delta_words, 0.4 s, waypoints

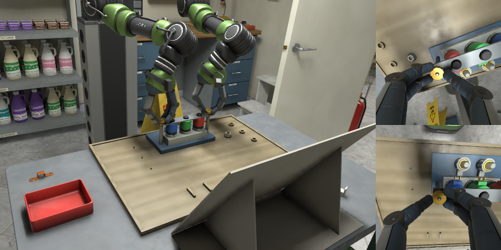R -51 407 834, 4 100 4, 78 -6 63, 15, tips 0 -17 145, 12 16 147, -12 14 146. L 95 406 925, 1 100 1, -100 1 -9, 15, tips 0 16 145, 12 -16 146, -12 -16 146. Base. Camera 523, 3 45 89, 100 -7 0

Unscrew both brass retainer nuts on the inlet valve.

R up 1 away 1 ccw 52 close 15t500512496i500489496m500492496 L up 1 tipnear 1 ccw 56 close 15t500486495i500510496m500509497 B500500500
